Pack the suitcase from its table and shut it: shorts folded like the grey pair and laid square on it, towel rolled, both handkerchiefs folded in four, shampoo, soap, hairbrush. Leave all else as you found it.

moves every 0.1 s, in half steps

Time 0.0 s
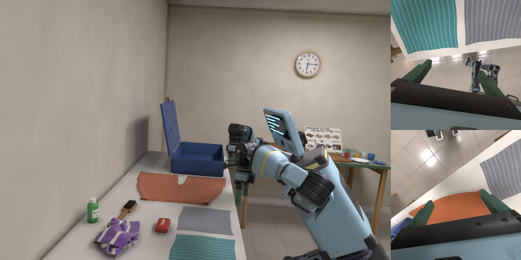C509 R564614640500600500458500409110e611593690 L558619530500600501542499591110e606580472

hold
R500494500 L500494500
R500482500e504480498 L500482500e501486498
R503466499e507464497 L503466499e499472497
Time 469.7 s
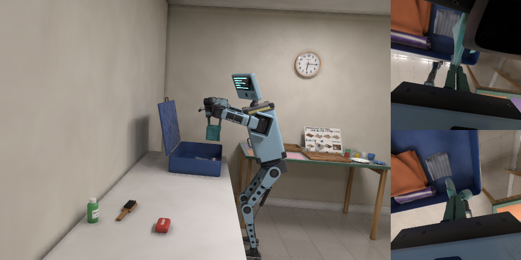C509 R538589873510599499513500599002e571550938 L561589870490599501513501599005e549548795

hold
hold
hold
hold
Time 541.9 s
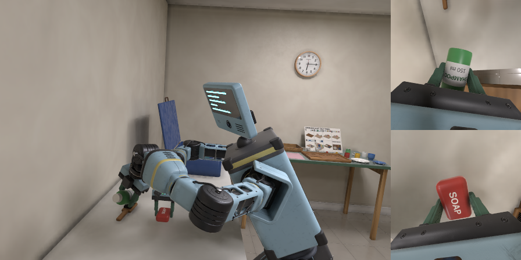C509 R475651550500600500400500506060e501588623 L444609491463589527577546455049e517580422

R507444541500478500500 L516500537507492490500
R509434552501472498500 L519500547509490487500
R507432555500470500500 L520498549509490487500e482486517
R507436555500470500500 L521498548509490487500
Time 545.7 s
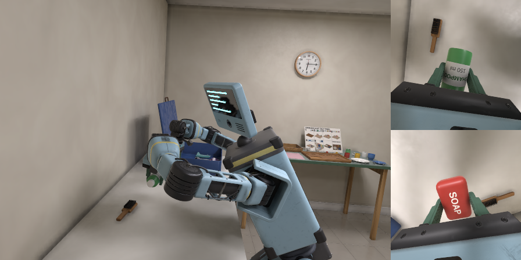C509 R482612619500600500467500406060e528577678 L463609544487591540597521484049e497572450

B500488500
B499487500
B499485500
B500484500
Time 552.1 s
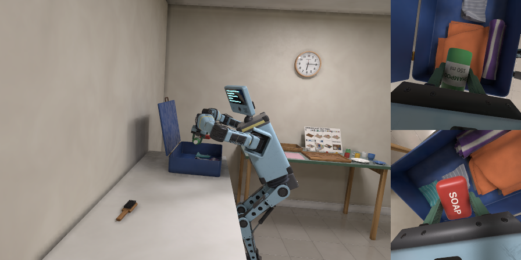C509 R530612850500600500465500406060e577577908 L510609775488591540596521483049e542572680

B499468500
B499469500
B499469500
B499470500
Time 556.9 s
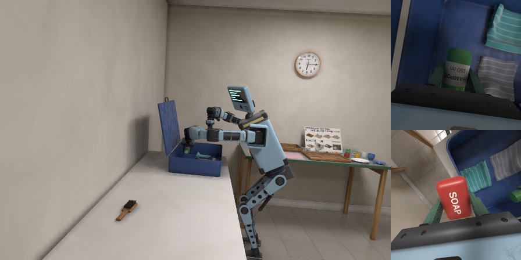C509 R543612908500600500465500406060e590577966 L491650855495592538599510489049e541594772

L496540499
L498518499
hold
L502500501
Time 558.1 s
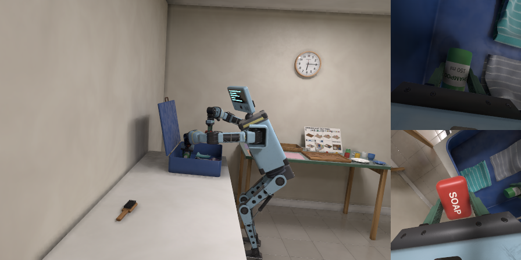C509 R543612908500600500465500406060e590577966 L491660855494592538599511489049e541598773

L500516500
L500510500
L500504500
hold
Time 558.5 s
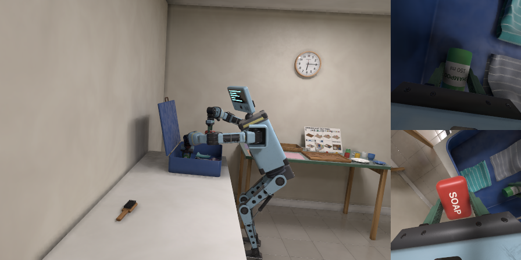C509 R543612908500600500465500406060e590577966 L490663855494592538599511489049e541600773

L500500500
hold
hold
L500502500
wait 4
L500502500498500499517
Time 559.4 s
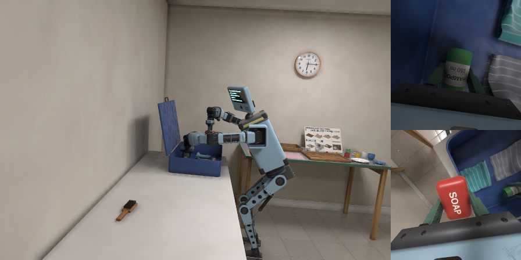C509 R543612908500600500465500406060e590577966 L490663855494592539599511489049e541600773

hold
hold
hold
hold
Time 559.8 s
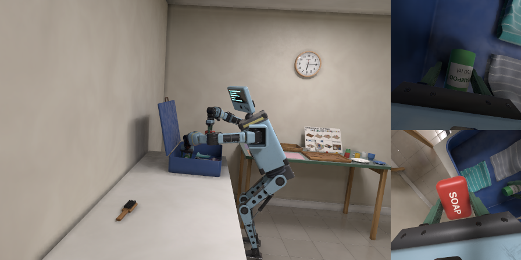C509 R543612908500600500465500406060e590577966 L490663855495592538599510489066e541600774

hold
hold
L501488496
L502474489
L502460482
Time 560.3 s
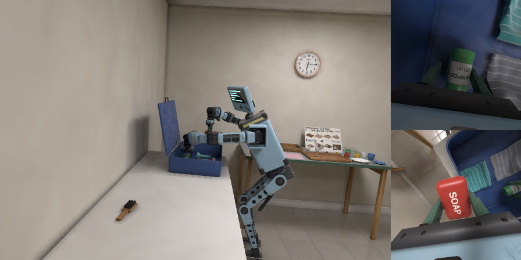C509 R543612908500600500465500406060e590577966 L491661854495592538599510489066e541599772

L503452481e502470475
L507446478e505466472
L509448479e505470472
L508460481e504478476
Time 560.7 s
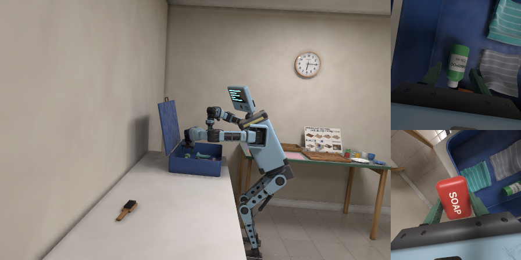C509 R543612908500600500465500406060e590577966 L492650849494592538599511489066e542592766

L507474486
L502482494
hold
hold
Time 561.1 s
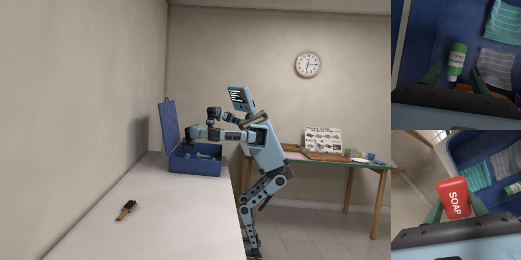C509 R543612908500600500465500406060e590577966 L493646847495592538599510489066e542590764

hold
hold
L502500501
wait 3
R489500498500498500500 L504484491
R477500492500496500500 L508466477499500502500
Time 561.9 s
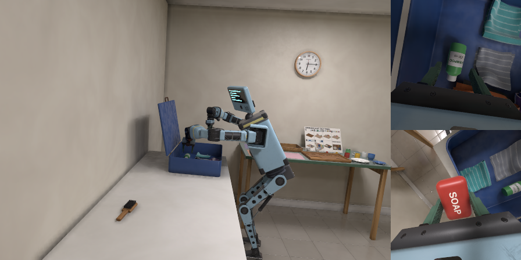C509 R542612908500600500466500406060e590577966 L493645847495592538599510489066e542590763

R464504485500494500500 L511448462496502502500
R452506482500492500500 L516438455495502504500
R445510478502490501500 L520436453493502503500e518456459
R443512474502490501500 L523440451493502503500
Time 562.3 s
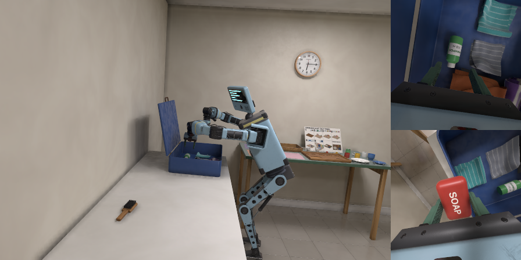C509 R532613904501600500471500404060e583577959 L496632838493594535598512488066e545583755

R441514470499490502500 L526444450493500503500
R439520466499490502500 L533454447489500502500
R430520460501490503500 L536448447488500504500
R427526454502490501500 L538450446488498504500
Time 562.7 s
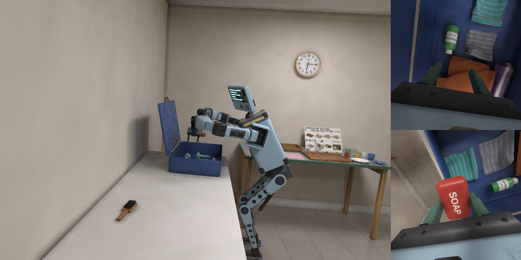C509 R518617897500600500479500402060e575578947 L503621826490595528598514487066e550576745

R429532452500488500500 L540456447488498504500
R432536454500488500500 L541464450488498504500
R442540464501490503500 L536476461488498504500
R451546472501492503500 L530486470486498503500e519478482
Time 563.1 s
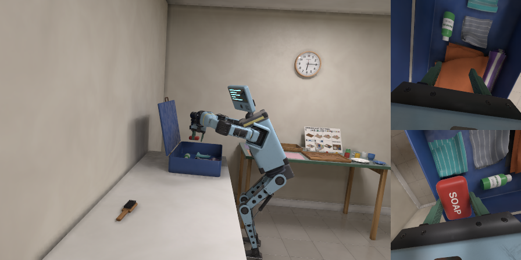C509 R504625887501600500487500401060e567581930 L511613816486597519598517487066e556572737

R463554480 L524494475487498501500e513482492
R470564484 L518498481487498501500
R473572487 L516498484486498503500
R481584489 L513500487486498503500
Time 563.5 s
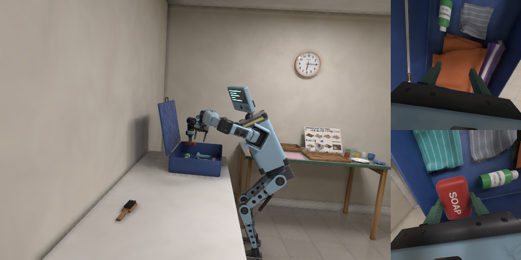C509 R496639883500600500489500401060e564589920 L516612811483598509598518487066e558568736

R489572495 L510500492490498501500
R494552498 L505502496493498500500
R497528501 L503500499496500499500
L500500500
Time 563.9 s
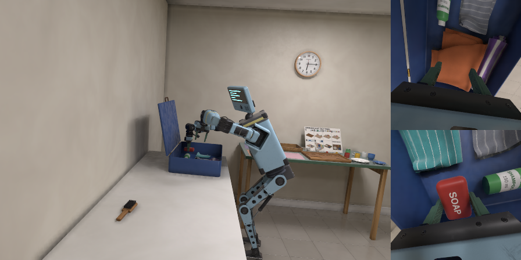C509 R494651883500600500489500401060e563595917 L517612810483598503598517487066e557567737

L500500500
hold
R500500500
R498506499
R499512497
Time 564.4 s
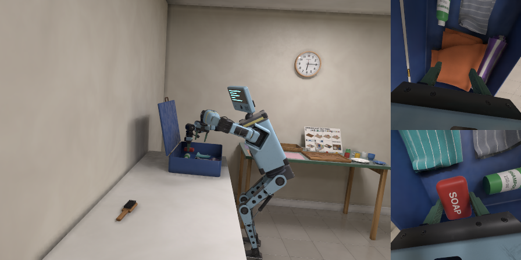C509 R494651883500600500489500401060e563595917 L517612810483599503598517487066e557567737

R499520497
R498524499
R498526499
R499526497
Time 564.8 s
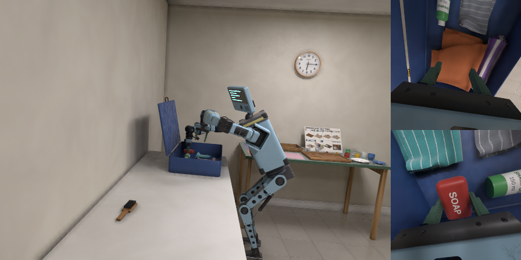C509 R494656882500600500489500401060e563598916 L517612810483599503598517487066e557567737

R498528496
R498528496
R499522497
R498516499
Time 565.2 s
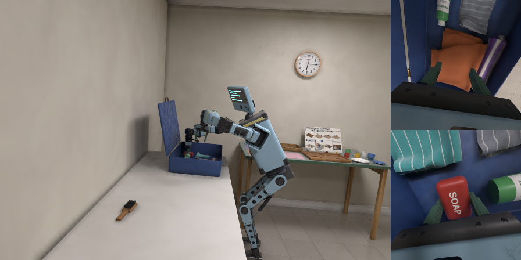C509 R494662881500600500489500401060e563601914 L517612810483599503598517487066e557567737

hold
hold
hold
R500504500502500501516
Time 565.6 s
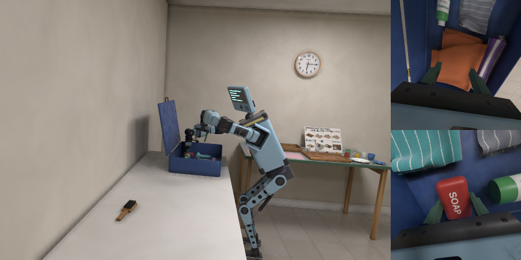C509 R493663881500600499489499401060e563601914 L517612810483599503598517487066e557567737

hold
hold
hold
hold
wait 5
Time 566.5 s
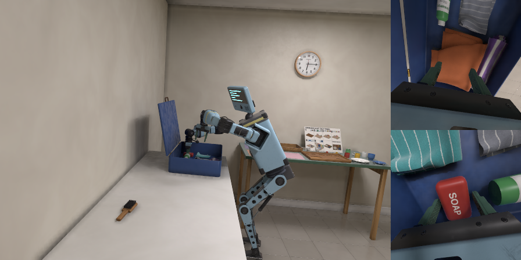C509 R493663881499600500489500401076e564601914 L517612810483599503598517487066e557567737

R500486500
R500468500
R500450500
R503440499
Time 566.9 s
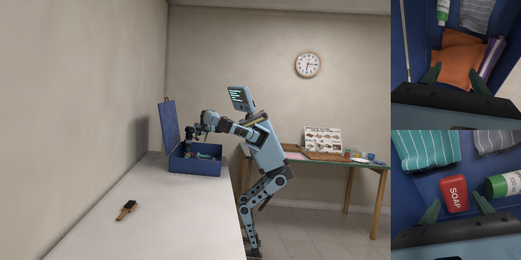C509 R494657881499600500489500401076e563598915 L517612810483599503598517487066e557567737

R507432500
R513434499
R518436498
R524440497
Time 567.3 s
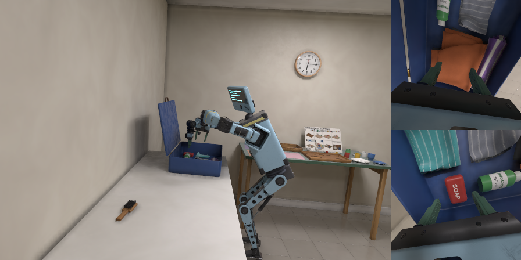C509 R497641881499600500489500401076e564590919 L517612810483599503598517487066e557567737

R524452497
R518466498
R510482499
hold
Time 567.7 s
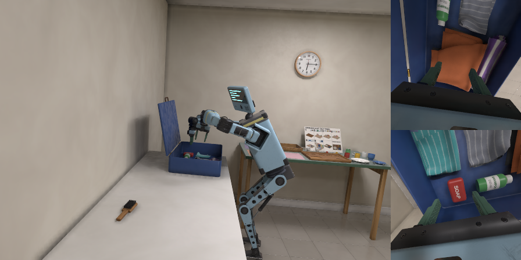C509 R500634881499600500489500401076e565587923 L517612810483599503598517487066e557567737

R500500500
hold
R502498501
R514486507498506499500
R529470517498516499500
R545452530500526500500
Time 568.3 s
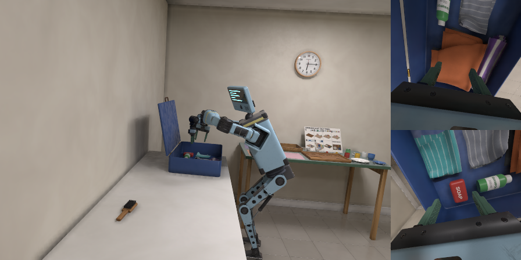C509 R503631883500600500483500401076e566585928 L517612810483599503598517487066e557567737

R556442535500534500500
R560442536500536500500e527468564
R560450536499536497500e531468562
R557460533499536497500e530476556
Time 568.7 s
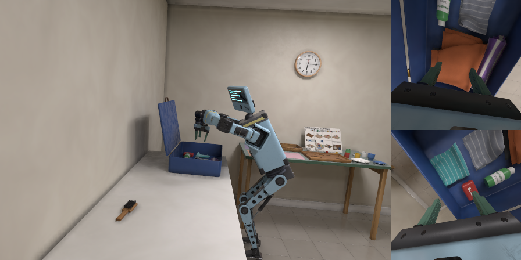C509 R516619890499600500458500409076e572579942 L517612810483599503598517487066e557568737

R554472531500536500500e527486547
R550474529500538500500
R550480529499538497500
R548482525499536497500
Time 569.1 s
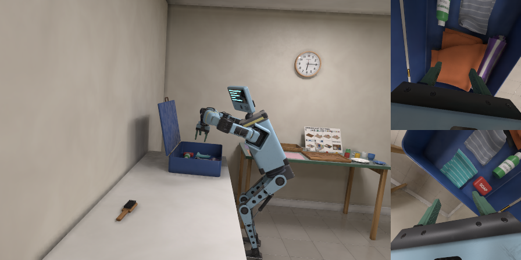C509 R528614897499600500435500424076e579576953 L517612810483599503598517487066e557567737

R548484525498536499500
R545484526500536500500
R544486525501536498500
R542490521501534498500
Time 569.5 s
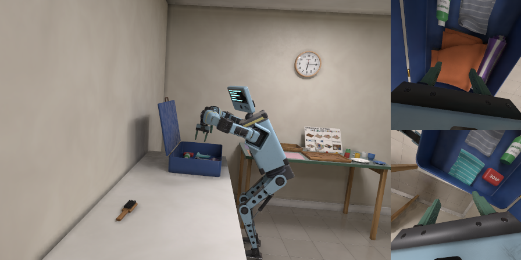C509 R538610903500600500417500445076e585575960 L517612810483599503598517487066e557567737

R540494520498534499500
R530496516498528499500
R519498511500520500500
R511498505500512500500
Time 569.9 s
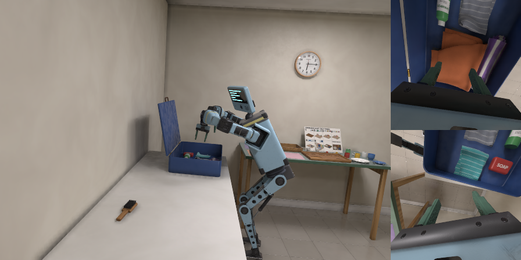C509 R545609906500600500407500464076e590575965 L517612810483599503598517487066e557567737

hold
hold
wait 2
B500501500
B500503500
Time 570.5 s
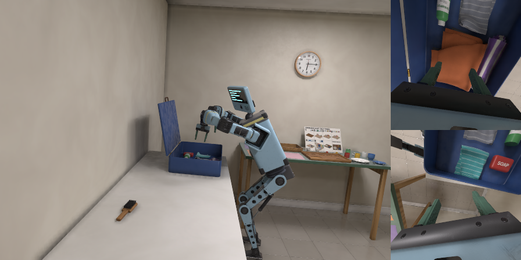C509 R545609906500600500406500466076e590575966 L517612810483599503598517487066e557567737

B500504500
B500505500
B501507500
B501509500
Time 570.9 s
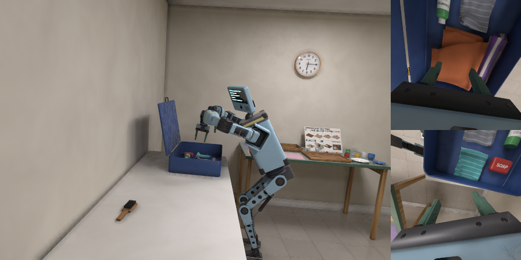C509 R545609904500600500406500466076e590575963 L517612807483598503598517487066e557567735

B501510500
B501511500
B501512500
B500514500
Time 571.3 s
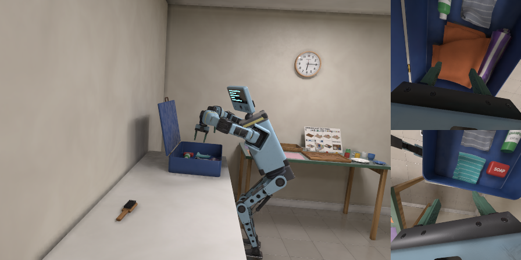C509 R543609899500600500406500466076e588575959 L515612803483599503598517487066e555567730

B500515501
B501517501
B501518500
R498502499 B501519500
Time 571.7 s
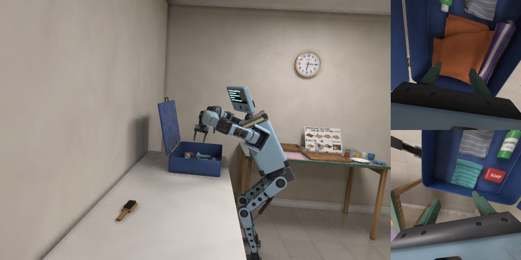C509 R542609892500600500406500465076e587575952 L514612795483599503598517487066e554567723

B502520500
B502521500
B501523500
B501524501
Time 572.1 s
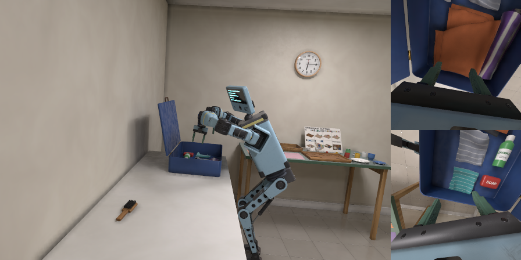C509 R539610883500600500406500465076e584575942 L512612786483599503598517487066e552567714

B502525501
B502526500
B502527500
B501528500
